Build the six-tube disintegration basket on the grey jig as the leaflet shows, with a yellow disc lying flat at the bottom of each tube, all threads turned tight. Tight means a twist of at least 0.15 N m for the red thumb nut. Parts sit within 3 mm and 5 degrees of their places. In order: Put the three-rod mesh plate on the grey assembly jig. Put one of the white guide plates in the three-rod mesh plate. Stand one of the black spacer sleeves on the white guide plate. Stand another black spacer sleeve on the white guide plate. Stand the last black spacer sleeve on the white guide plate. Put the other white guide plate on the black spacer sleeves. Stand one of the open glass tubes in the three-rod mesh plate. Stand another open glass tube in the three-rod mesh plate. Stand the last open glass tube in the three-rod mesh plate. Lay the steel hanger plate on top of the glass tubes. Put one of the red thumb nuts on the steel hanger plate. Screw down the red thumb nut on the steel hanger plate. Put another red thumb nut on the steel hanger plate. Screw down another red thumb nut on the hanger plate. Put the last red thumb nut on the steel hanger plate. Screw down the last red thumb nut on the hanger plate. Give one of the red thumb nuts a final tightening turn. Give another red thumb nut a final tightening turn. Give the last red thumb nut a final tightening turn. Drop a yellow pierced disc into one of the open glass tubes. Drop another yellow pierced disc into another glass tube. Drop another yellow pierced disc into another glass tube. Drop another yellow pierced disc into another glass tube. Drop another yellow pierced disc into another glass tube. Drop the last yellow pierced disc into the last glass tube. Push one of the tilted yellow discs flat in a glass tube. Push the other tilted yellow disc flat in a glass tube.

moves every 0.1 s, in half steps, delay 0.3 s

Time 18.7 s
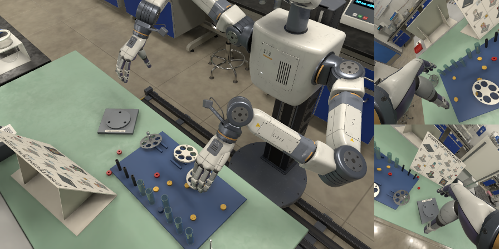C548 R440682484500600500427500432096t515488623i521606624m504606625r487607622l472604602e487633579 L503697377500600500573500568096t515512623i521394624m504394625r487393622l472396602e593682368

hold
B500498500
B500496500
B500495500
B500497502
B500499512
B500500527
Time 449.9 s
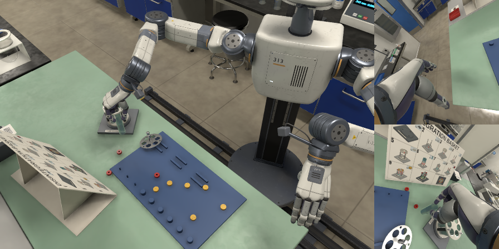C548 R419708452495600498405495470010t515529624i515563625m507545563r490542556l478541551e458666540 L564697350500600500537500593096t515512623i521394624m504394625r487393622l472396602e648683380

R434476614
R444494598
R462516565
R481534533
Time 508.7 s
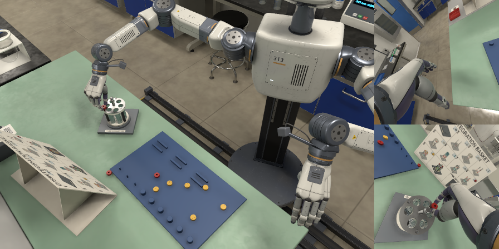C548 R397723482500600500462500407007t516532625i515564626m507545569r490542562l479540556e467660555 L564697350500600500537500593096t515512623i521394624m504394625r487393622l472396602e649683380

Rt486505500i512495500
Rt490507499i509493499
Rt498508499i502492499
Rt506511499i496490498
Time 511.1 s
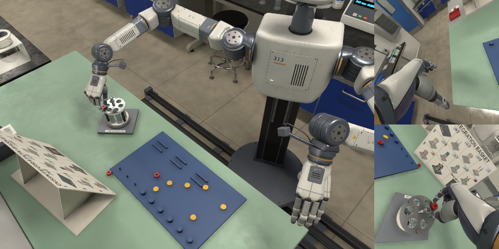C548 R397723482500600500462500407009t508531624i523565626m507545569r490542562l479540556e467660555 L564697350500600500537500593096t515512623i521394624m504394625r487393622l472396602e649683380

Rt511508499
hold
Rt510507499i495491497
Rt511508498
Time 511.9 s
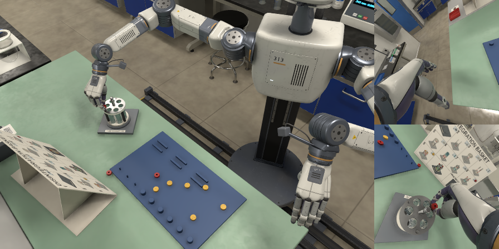C548 R397723482500600500462500407000t506537625i524559626m507545569r490542562l479540556e467660555 L564697350500600500537500593096t515512623i521394624m504394625r487393622l472396602e649683380

Ri498488496
Rt505500500i497500500
Rt503498499i498502499
Rt503496499i499504499
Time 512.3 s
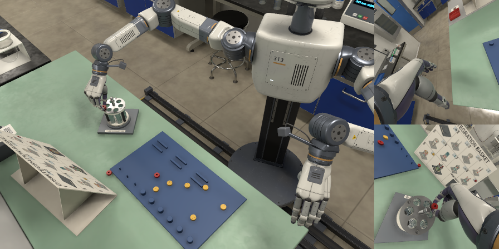C548 R397723482500600500462500407005t512533625i517562626m507545569r490542562l479540556e467660555 L564697350500600500537500593096t515512623i521394624m504394625r487393622l472396602e649683380

Rt500497499i501503499
Rt494499500i506501500
Rt488502500i511498500
Rt487506500i513494500
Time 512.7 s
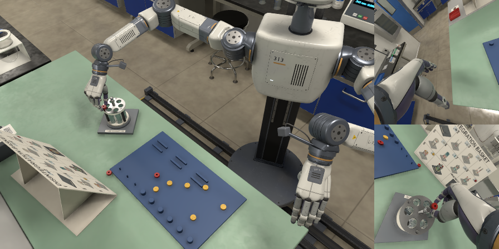C548 R397723482500600500462500407009t516531624i515565626m507545569r490542562l479540556e467660555 L564697350500600500537500593096t515512623i521394624m504394625r487393622l472396602e649683380

Rt492507500i508493500
Rt500509500i501491499
Rt507511499i495489497
Rt510512498i494488496
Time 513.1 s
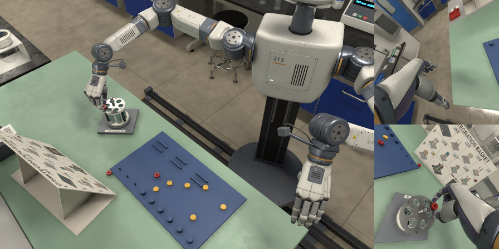C548 R397723482500600500462500407008t505532624i526564625m507545569r490542562l479540556e467660555 L564697350500600500537500593096t515512623i521394624m504394625r487393622l472396602e649683380

Rt511507499i495492497
hold
Rt511507498i495492497
Rt510509497i495491496
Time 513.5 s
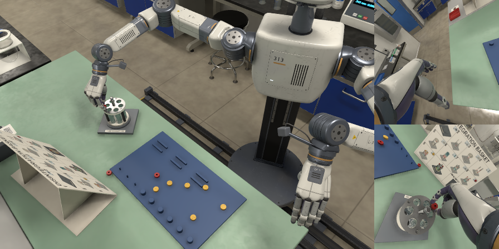C548 R397723482500600500462500407000t504539624i527557625m507545569r490542562l479540556e467660555 L564697350500600500537500593096t515512623i521394624m504394625r487393622l472396602e649683380

Rt510510496i494491496
Rt510511496
Rt509512496i496489496
Rt508513495
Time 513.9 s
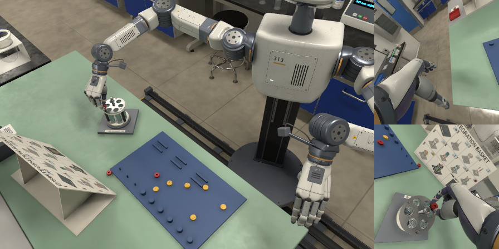C548 R397723482500600500462500407001t508536625i524559626m507545569r490542562l479540556e467660555 L564697350500600500537500593096t515512623i521394624m504394625r487393622l472396602e649683380

hold
Rt502499500i498501500
Rt501496500i498504500
Rt500495500i499505500
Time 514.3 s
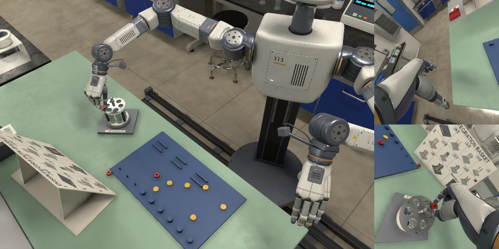C548 R397723482500600500462500407004t515534624i517562625m507545569r490542562l479540556e467660555 L564697350500600500537500593096t515512623i521394624m504394625r487393622l472396602e649683380

Rt496497500i504503500
Rt490501500i509499500
Rt487505500i513495500
Rt489507500i511494500
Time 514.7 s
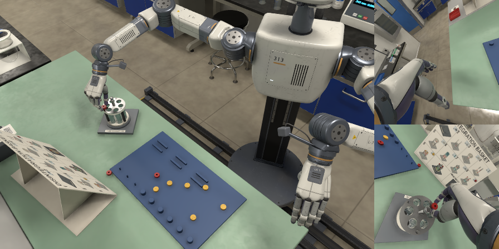C548 R397723482500600500462500407009t516531624i515565625m507545569r490542562l479540556e467660555 L564697350500600500537500593096t515512623i521394624m504394625r487393622l472396602e649683380

Rt497508499i504493499
Rt505510499i497490498
Rt510512498i493487497
Rt511507499i495491497
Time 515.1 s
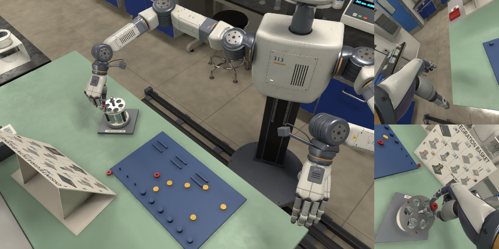C548 R397723482500600500462500407005t503533625i528562626m507545569r490542562l479540556e467660555 L564697350500600500537500593096t515512623i521394624m504394625r487393622l472396602e649683380

Ri495492497
hold
Rt510508498i495492497
Rt511509497i495491496
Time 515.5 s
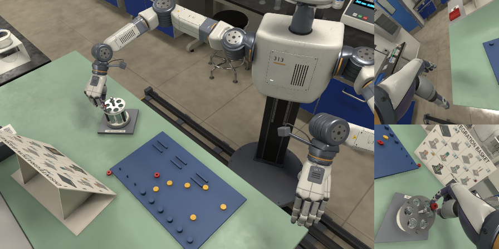C548 R397723482500600500462500408000t505538624i526557626m507545569r490542562l479540556e467660555 L564697350500600500537500593096t515512623i521394624m504394625r487393622l472396602e649683380

Rt511510496i495490496
Rt511511496i496489496
Rt510512496i496488496
Ri498488496
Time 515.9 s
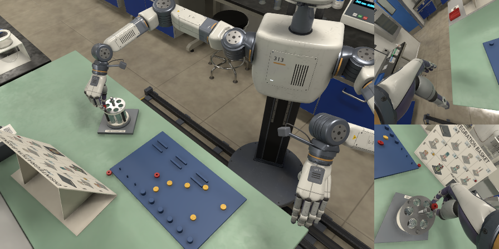C548 R397723482500600500462500407001t508536625i523560626m507545569r490542562l479540556e467660555 L564697350500600500537500593096t515512623i521394624m504394625r487393622l472396602e649683380

Rt504500500i498501500
Rt502497499i499503499
Rt502496499i499504499
Rt499497500i502503500
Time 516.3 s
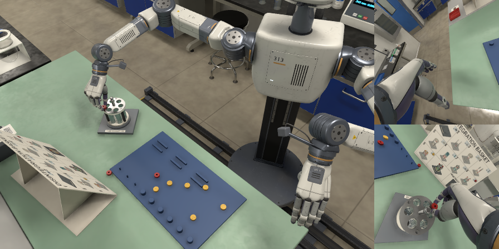C548 R397723482500600500462500407005t515533625i516562626m507545569r490542562l479540556e467660555 L564697350500600500537500593096t515512623i521394624m504394625r487393622l472396602e649683380

Rt492499500i507501500
Rt487503500i512497500
Rt487507500i512494500
Rt493508500i506493500
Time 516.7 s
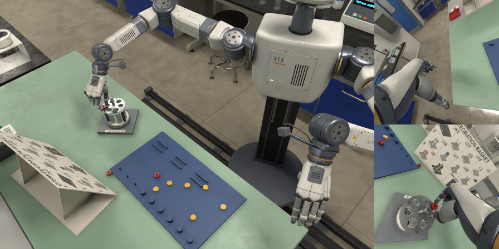C548 R397723482500600500462500408011t516529624i517566626m507545569r490542562l479540556e467660555 L564697350500600500537500593096t515512623i521394624m504394625r487393622l472396602e649683380

Rt502510500i499491499
Rt508512498i494488497
Rt510511498i494488496
Rt511507499i496491497
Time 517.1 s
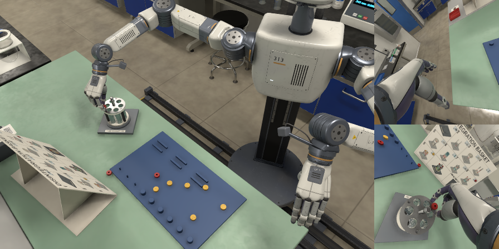C548 R397723482500600500462500408003t502535625i529561626m507545569r490542562l479540556e467660555 L564697350500600500537500593096t515512623i521394624m504394625r487393622l472396602e649683380

Rt511507499i496492497
Rt511508498i495491497
Rt511508497i495491496
Rt512509496i495490496
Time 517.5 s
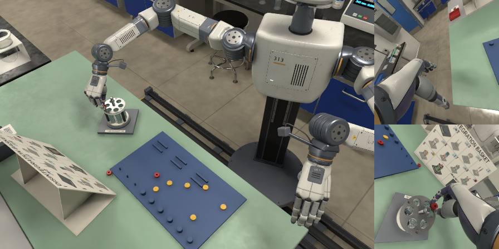C548 R397723482500600500462500408000t505538625i526558626m507545569r490542562l479540556e467660555 L564697350500600500537500593096t515512623i521394624m504394625r487393622l472396602e649683380

Ri495490496
Rt511512496i496489496
Ri497488496
Rt508514496
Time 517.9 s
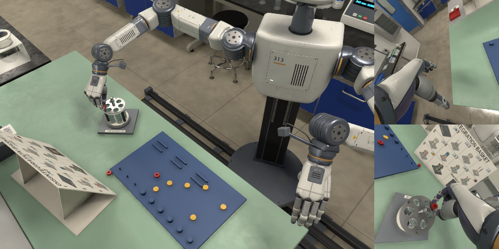C548 R397723482500600500462500407003t509535624i521561626m507545569r490542562l479540556e467660555 L564697350500600500537500593096t515512623i521394624m504394625r487393622l472396602e649683380

Rt503499500i498502500
Rt502496499i499504499
Rt501496499i501504499
Rt495498500i505502500
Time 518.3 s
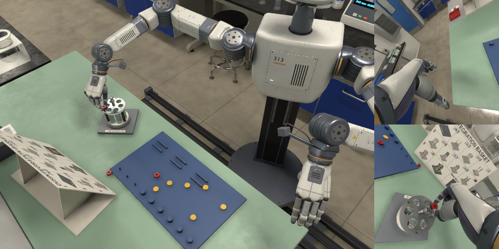C548 R397723482500600500462500407005t514533625i515562626m507545569r490542562l479540556e467660555 L564697350500600500537500593096t515512623i521394624m504394625r487393622l472396602e649683380

Rt489502500i510499500
Rt486506500i512495500
Rt491507500i509493500
Rt499508499i503492499
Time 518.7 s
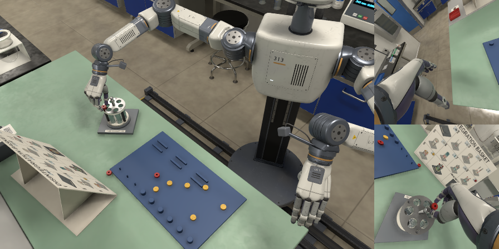C548 R397723482500600500462500407011t515529624i517567625m507545569r490542562l479540556e467660555 L564697350500600500537500593096t515512623i521394624m504394625r487393622l472396602e649683380

Rt506511499i496489498
Rt510512498i494488496
Rt511508499i495491497
hold
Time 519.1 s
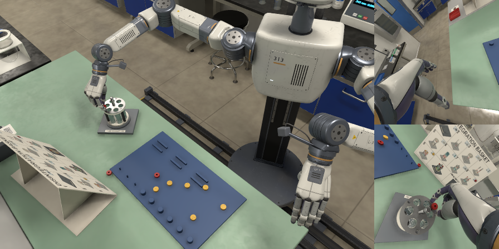C548 R397723482500600500462500408000t503537624i529558625m507545569r490542562l479540556e467660555 L564697350500600500537500593096t515512623i521394624m504394625r487393622l472396602e649683380

Rt511508498i495492497
Rt511509497
Ri494491496
Rt511511496i495490496
